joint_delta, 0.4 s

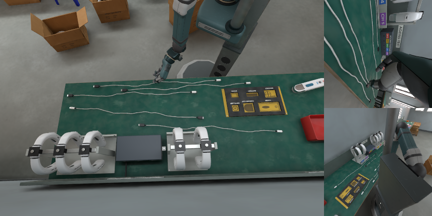R joints -75 56 122 -54 -60, 216 505 93, 63 35 -70, -48 88 0, 18, tips 15 23 125, 15 70 125, 6 43 74. Torso joints 716. Base. Camera -117 900 989, 20 -27 -94, -85 -53 -3

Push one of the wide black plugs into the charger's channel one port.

R443536357604500499t500500500i500500500m500500500 B500500500
